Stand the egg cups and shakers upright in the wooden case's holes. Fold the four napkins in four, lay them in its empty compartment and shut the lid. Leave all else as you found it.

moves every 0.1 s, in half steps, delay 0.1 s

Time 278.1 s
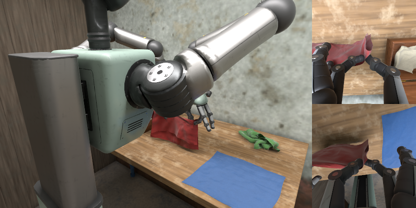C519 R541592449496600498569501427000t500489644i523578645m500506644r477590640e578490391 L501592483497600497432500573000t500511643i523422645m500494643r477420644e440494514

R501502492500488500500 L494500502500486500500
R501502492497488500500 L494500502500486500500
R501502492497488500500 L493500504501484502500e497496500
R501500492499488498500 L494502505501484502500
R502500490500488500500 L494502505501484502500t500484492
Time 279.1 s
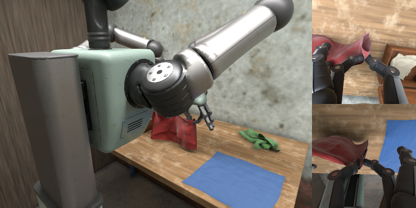C519 R540592449496600498582502443000t500487644i523578645m500503644r477590640e577489392 L500592482497600496420500560000t500510643i523422645m500492644r477417642e440495515

R504502486499488498500 L494500508503480500500
R503502485499488498500 L492500509503480500500
R503504485497488500500 L491500511501478502500m500526486
R503504485497486500500 L492500512503476503500
R503504485497486500500t500523489 L492500512503476503500
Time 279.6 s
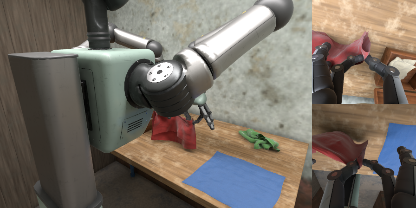C519 R540592449496600498587503451000t500486645i523578645m500502643r477590640e577488392 L500592481497600496415500552000t500509643i523422645m500492644r477416642e440495515

R503502482497486500500 L492500512503476500500t500485492
R503504482496486498500 L490500513503476500500
R503504482496486498500 L492502515503474503500
R503504482497486500500 L492502515503472503500
R504504481497486500500 L493500516504472502500
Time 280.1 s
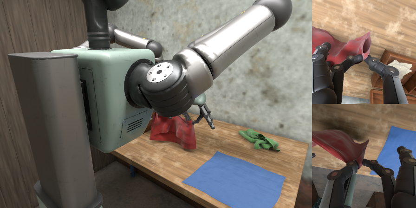C519 R540592450496600498592503460000t500486645i523578645m500502643r477590640e576488393 L500593480497600495411499545000t500508643i523422645m500490644r477416642e440496515

R505504478496486498500 L491500518504472502500
R503504476496486498500 L490500519504470502500
R503504476496486498500 L490502519504470502500
R503506476494488500500t500525488 L491500521504472502500
L491500523503474503500
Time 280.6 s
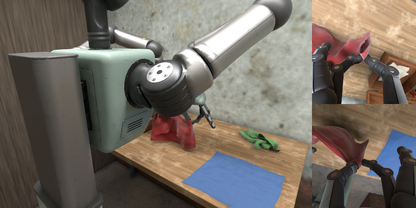C519 R540592450496600498595503469000t500485646i523578645m500501643r477590640e576488392 L500593479497600495408499539000t500508643i523422645m500490644r477415642e440497516

L491500523
R505504475496494498500
hold
hold
hold
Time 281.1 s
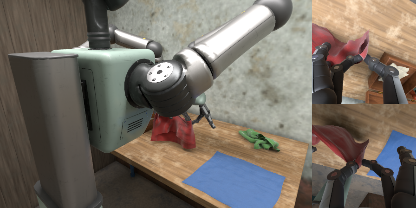C519 R540592450496600499595504470000t500485646i523578645m500501643r477590640e576488392 L500593479497600494408499539000t500508643i523422645m500490645r477415642e440497516

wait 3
R503504476494498500500 L491500523504478502500
R503504476493502498500 L491500523506482500500
R505504475495508497500 L491498523506488500500
R503504476495514497500 L492498522504494502500e493492498
R503504476496522498500 L493498519504502502500
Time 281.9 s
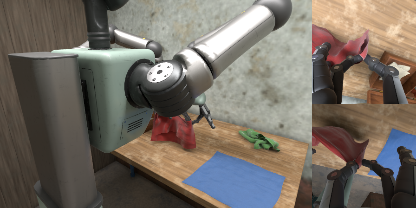C519 R540592450496600498594503465000t500485646i523578645m500501643r477590640e576488393 L500593480497600495409500542000t500508643i523422645m500490644r477416642e440497516

R503502479496528498500 L494498518506510500500
R503502482496530495500 L494496515504514499500
R501500486496530495500e497496500 L495496512504516499500
R498500488497530497500e499496498 L496498511504520499500
R499500490499532496500m500480487 L496498508503524500500
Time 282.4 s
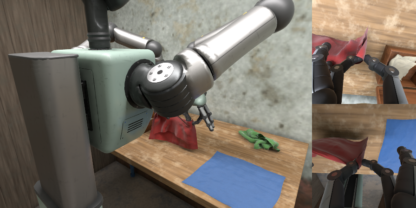C519 R540592448497600498583501444000t500485645i523578645m500501643r477590640e577489392 L500592481497600498419499558000t500508643i523422645m500490644r477418643e440495515

R501500492499532496500 L497496505502526499500
R499498493499532498500 L498496504502526499500
R498498494500534497500 L498496501502528499500
R498498494500532497500 L498498501502530499500
R497498497500534497500 L498498501502532499500t500485492
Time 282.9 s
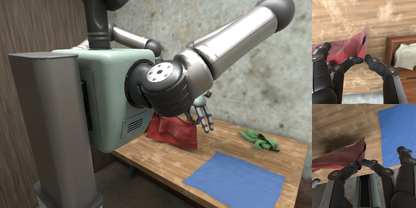C519 R540592447499600498560499420000t500487645i523578645m500502643r477590640e577489391 L500592483498600500438499579000t500509643i523422645m500492644r477422645e439493514

R497498497500534497500 L500496500502530499500e499488493
R497498497499532498500 L499496498502530499500
R499498498499532498500 L497498500500532500500
R499498498499532498500e497498505 L498498501498532501500
R500498497499534498500 L498498501498532501500
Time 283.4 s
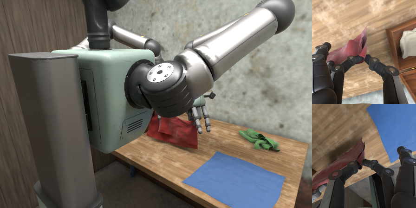C519 R540592446500600498532498405000t500487645i523578645m500502643r477590640e578490392 L500591483499600502464498593000t500509643i523422645m500492644r477422645e439491513

R500498497499534498500 L497498500498532501500m500527485
R500500497499532498500 L497500500497532500500
R502500496497532500500 L497500500497532500500
R502498496497534500500 L496500501498532501500
R500498494499534498500 L497498503498532501500
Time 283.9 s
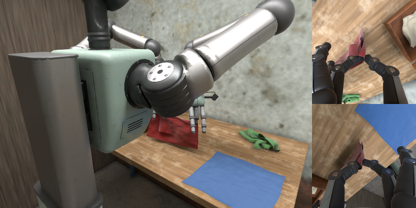C519 R540592446500600496502496400000t500487645i523578645m500502643r477590640e578491392 L499591484499600500494500600000t500509643i523422645m500492645r477422645e438491513

R499498496499532498500 L498498501498530501500
R500498497499532498500e500500497 L497498500500530500500e499492496
R502498496499532498500 L497498500500532500500
R502498496497534500500 L496498501498532501500
R502500496497534500500 L497498503497530500500
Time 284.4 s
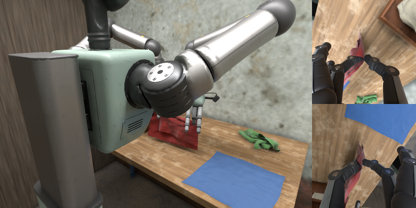C519 R541591445499600495471495405000t500487645i523578645m500502643r477590640e579492391 L499591484498600499524501597000t500509643i523422645m500492645r477422645e438490512

R502500496499532498500 L497498503497530500500
R502498496499532498500 L497498503498530501500
R500498494499528498500 L496498501498526501500
R502500496499524498500 L497500500498522501500e502492496
R502500496499516498500 L496500501500514500500
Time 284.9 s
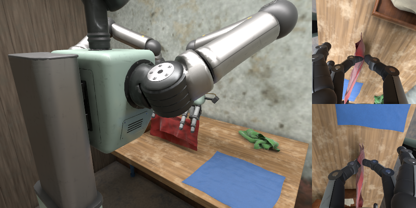C519 R541591445498600494444494418000t500488645i523578645m500502643r477590640e580493391 L499591485497600498550504587000t500509643i523422645m500492645r477422645e438489512

R502500496500510500500 L496498501500508500500
hold
hold
L497500503501500502500
hold
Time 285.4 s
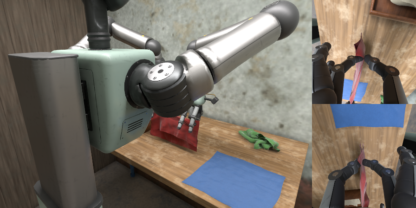C519 R541591445497600494437494423000t500488645i523578645m500503643r477590640e580494390 L499590485497600497556504582000t500509643i523422645m500492645r477422645e438488512

hold
hold
R502504499 L496502498500500500500
R504510502498502501500 L495506497500504500500
R506516508498504501500 L495510497497506500500
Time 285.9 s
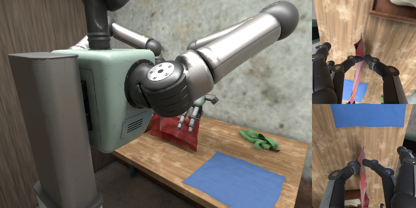C519 R541592445497600494437494423000t500488645i523578645m500503643r477590640e580494391 L499591484496600498558504582000t500509643i523422645m500492645r477422645e438488511

R509518511e501506510 L496512495496508501500
R510518512500502500500e499504508 L497512497496510501500
R512514511 L499512496497508500500
R513512512 L503512500500506500500
R513510515 L506512508
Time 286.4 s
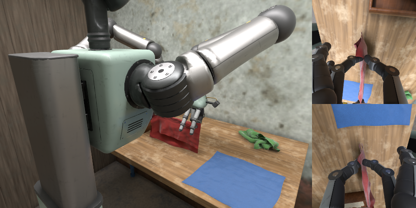C519 R544596448496600494435492425000t500488645i523578645m500503643r477590640e580496393 L499594484496600495564507577000t500509643i523422645m500492645r477422645e439490512

R514510517 L510512515500500500500
R517512520 L513512518
R518512521 L515512518
R518512519 L517512520
R517516517500500500500 L518512521
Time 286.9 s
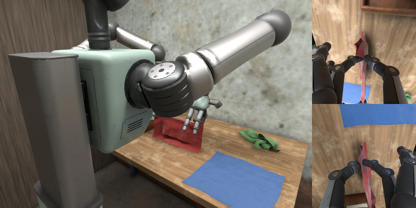C519 R548599454496600494435492424000t500488645i523578645m500503643r477590640e580498396 L503598488495600495565507576000t500509643i523422645m500492645r477422645e442492513

R513520515497500503500 L517514523500500500500
R513522515 L515518521498500501500
R513522515497500503500 L515522521497500503500
R513522512495500504500 L514524517495500504500
R513522512495500504500 L514524517495500504500
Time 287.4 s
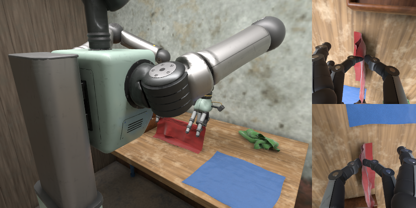C519 R552604458494599491435489425000t500488645i523578645m500503643r477590640e580502401 L507602494494600494565509576000t500509643i523422645m500492645r477422645e446496513

R510524512 L513524518497500503500
R509524511498500501500 L511524517497500503500
R509522508 L509524514e519514497
R508522506 L506526510498500501500e517514499
R505522506 L508524509e511514501
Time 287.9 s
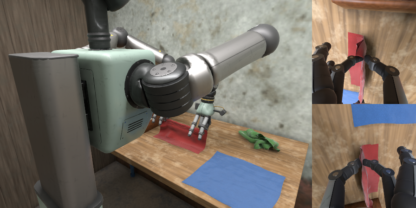C519 R555611462491599489435485425000t500488645i523578645m500503643r477590640e579507405 L512610498491599490564514575000t500509643i523422645m500492645r477422645e452501513

R505524506 L505526509
R505524506 L505526509
R508522506 L505524509
R505522503 L506524508
R504522502 L504524505
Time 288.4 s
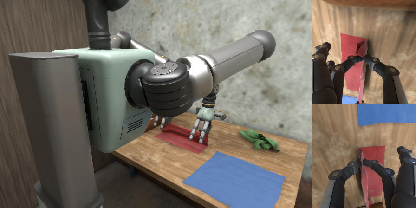C519 R557618464491599489435486425000t500488645i523578645m500503643r477590640e578511408 L514617501490599489564514575000t500509643i523422645m500492645r477422645e455506513

R503520503 L501524504
R501520502 L501524504
R501518502 L501520504
R503514500 L500516503
hold
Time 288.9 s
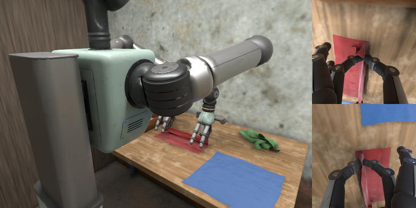C519 R558623465491599489435486425000t500488645i523578645m500503643r477590640e578514410 L515623502491599489564514575000t500509643i523422645m500492645r477422645e458510513

hold
hold
R496492495502500499500 L496492498502500499500
R495484494e499484496 L493484495503500497500
R495474491503500497500 L492474491505500496500
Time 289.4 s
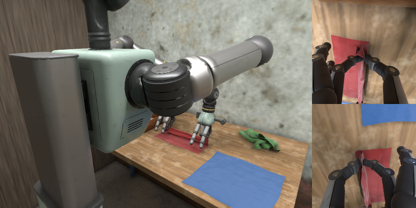C519 R558623465492599489436486425000t500488645i523578645m500503643r477590640e578515410 L515623502491599490564513575000t500509643i523422645m500492645r477422645e458511513

R492468491505500496500 L491468489505500496500
R490466488505500496500 L489466491505498496500
R491466489505500496500 L489464491505500496500
R491468486505500496500 L490466488503500497500
R490468485 L488470486503500497500
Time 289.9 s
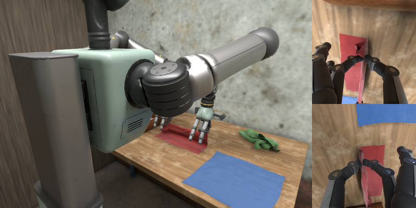C519 R556615463495600493435491424000t500488645i523578645m500503643r477590640e579509406 L513615500495600494565508576000t500509643i523422645m500492645r477422645e453505514

R486470483 L486472483
R485472482 L483472483
R485474482 L482474481
R485476482 L485476482
R483474480 L485474482
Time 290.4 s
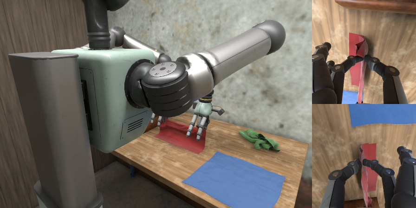C519 R552608459495600494435493424000t500488645i523578645m500503643r477590640e580504401 L509608496496600495565507576000t500509643i523422645m500492645r477422645e449500514

R483476480 L483476480
R482482479 L482482479
R482488479 L481488477
R482492479e499488490 L481492477
R481494477 L481494477
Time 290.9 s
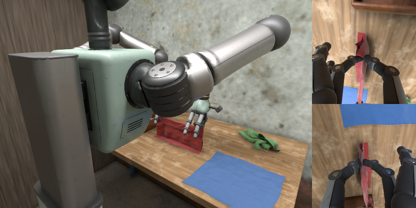C519 R548603453495600494435492424000t500488645i523578645m500503643r477590640e581502397 L505603490496600495565507576000t500509643i523422645m500492645r477422645e445497514

R483494480 L482496481
R487496485 L486496486
hold
L497498497
hold
